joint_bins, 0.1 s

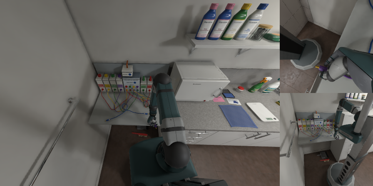R joints 5 65 112 19 -70, 348 -52 864, -46 -53 -71, 17 74 -65, 12, tips 15 27 124, 15 66 125, 7 43 74. Torso joints 842. Base. Head -10 49. Camera 16 160 1790, 64 -11 -76, -17 -99 0

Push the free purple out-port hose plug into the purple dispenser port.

129 129 127 128 128 30 128 130 128 128 126 128 128 128 128 128 128 128 128 128 128
